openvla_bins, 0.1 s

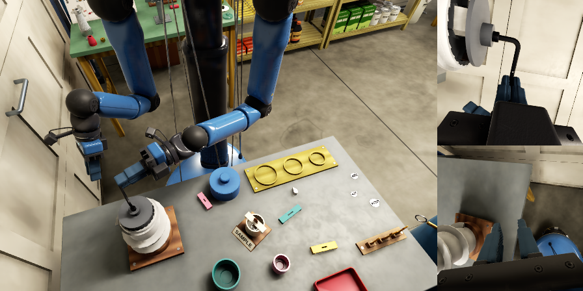R -377 84 773, -10 87 48, -62 -43 65, 27. L -246 91 650, -80 49 -34, -3 -61 -79, 6. Base. Camera 1620, -3 -60 -80

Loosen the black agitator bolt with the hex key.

128 128 128 128 128 128 74 126 129 127 128 123 120 0 128 128 128
